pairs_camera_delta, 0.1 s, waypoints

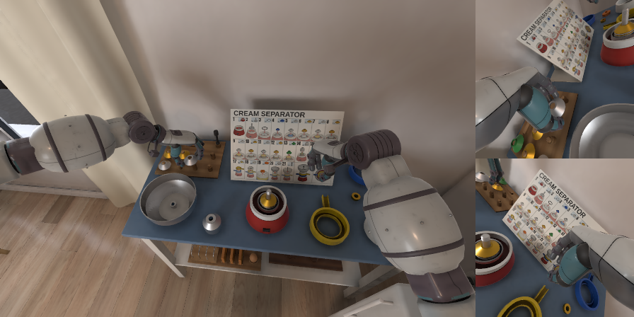R 273 43 763, 6 65 76, -24 -73 64, 26, tips 21 35 153, 34 82 154, 9 81 154. L -190 0 912, 7 63 77, -82 48 -32, 50, tips 21 -22 153, 34 -92 155, 9 -93 155. Base. Camera 810, -6 -65 -76

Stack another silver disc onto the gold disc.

R: position x=+0 y=+0 z=+0 rotation rx=+0.1 ry=-0.3 rz=-0.5 grip=+1 thumb thumb_x=+0 thumb_y=+0 thumb_z=-1 index index_x=+0 index_y=+1 index_z=+0 middle middle_x=+0 middle_y=+1 middle_z=+0 | L: position x=+43 y=+12 z=-27 rotation rx=-0.1 ry=-0.1 rz=-0.5 grip=-15 thumb thumb_x=+0 thumb_y=-4 thumb_z=+0 index index_x=+0 index_y=+1 index_z=-1 middle middle_x=+0 middle_y=+1 middle_z=+0 | base forward=+0 left=+0 turn_left=+0.0
